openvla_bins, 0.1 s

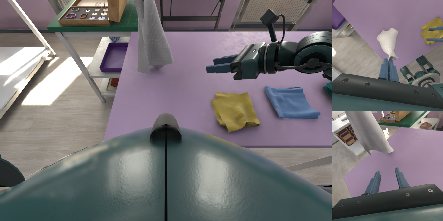R 146 -138 415, -70 -12 71, 61 -61 50, 40. L -71 -308 303, 0 54 84, 64 65 -42, 2. Base. Head 0 57. Camera 1248, 0 -54 -84

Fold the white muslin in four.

127 129 126 133 123 129 92 130 128 122 128 122 118 0 128 128 128 128 128
